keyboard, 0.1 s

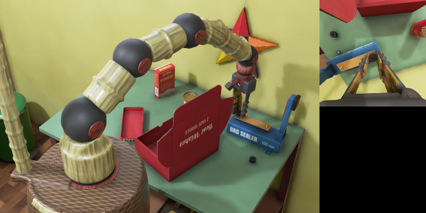R 327 1314 1532, 0 100 0, -61 0 79, 26. Base. Camera 1425, 0 64 77, 100 1 0

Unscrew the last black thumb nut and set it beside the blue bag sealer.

> z15
